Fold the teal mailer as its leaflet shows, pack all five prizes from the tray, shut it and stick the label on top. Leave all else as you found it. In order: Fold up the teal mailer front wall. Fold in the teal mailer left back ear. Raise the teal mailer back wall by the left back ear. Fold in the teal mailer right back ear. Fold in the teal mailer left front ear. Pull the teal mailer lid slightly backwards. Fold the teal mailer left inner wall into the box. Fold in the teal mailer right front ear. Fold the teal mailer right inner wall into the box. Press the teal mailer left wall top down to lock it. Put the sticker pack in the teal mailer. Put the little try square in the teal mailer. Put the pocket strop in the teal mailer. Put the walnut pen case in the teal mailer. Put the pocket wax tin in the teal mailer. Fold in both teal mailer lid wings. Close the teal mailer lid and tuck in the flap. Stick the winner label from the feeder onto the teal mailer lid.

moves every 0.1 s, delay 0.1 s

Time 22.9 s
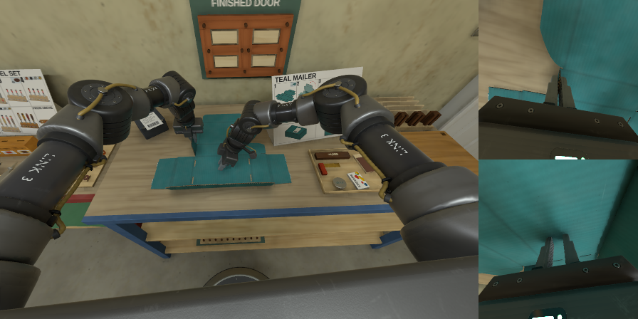C552 R480653361457590499504500400020e558560336 L450645391499598517600500504003e431557324

hold
L497502501
L498499497502500501500
L499495491505500501504
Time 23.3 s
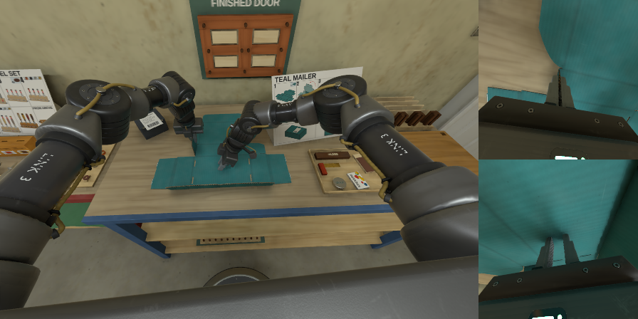C552 R480653361457590499504500400020e558560336 L450645391500598518600500504003e430556324

L499491483508500500500
L500491476509500500500
L501493472510500500500
L501498470509501500500
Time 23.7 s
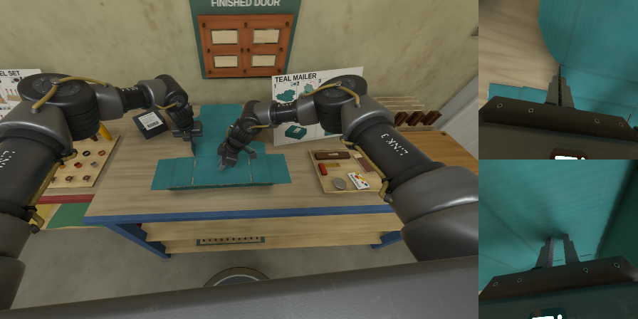C552 R480653360457590498504500400020e558560335 L451641385498595532600500505003e414552322

L502504469510501500500
L502510468509501500500e480503494
L502517468505501500500
L502523471
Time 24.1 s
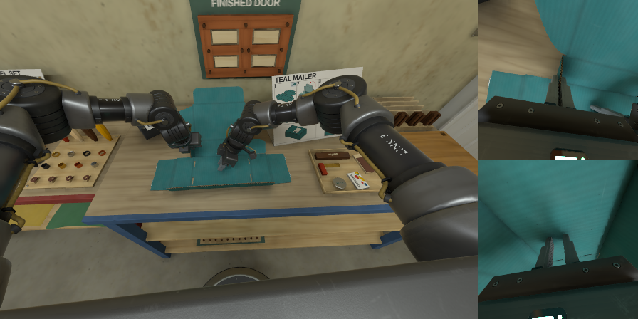C552 R480654361457590498504500400020e558560336 L451640374497587549600500505003e402551319

L501527475
L501528481
L501526487
L500521492
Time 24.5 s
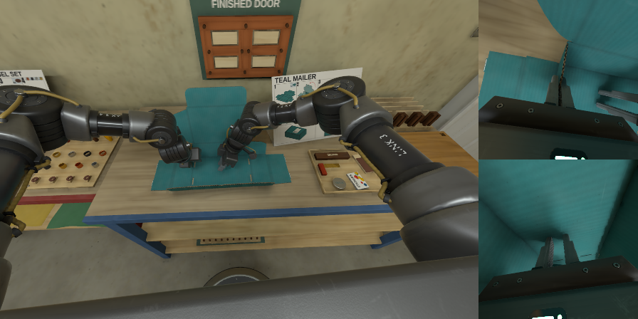C551 R480654361457590499504500400020e558561336 L451646364497586551600500505003e400556319

L500516496
hold
hold
R506497502500500500480 L500507502498501500490
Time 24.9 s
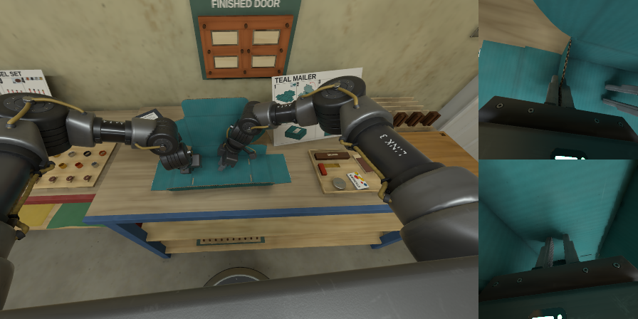C551 R480654361457590499504500400020e558561336 L452650361497587550600500505003e400559318

R514482502501499501500e520482503
R528477505504500504500e539479503
R542484505505502505500e555488498
R550492506505504506500e563496493
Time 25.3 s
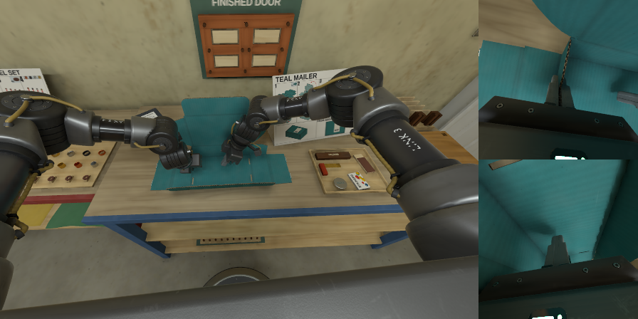C552 R486648361455589501505503400000e567555336 L452649360498587549600500504003e401558317

R551494507506504507500e562497490
R550495507506504507500
R549495507506504507500
R549497510507505508500
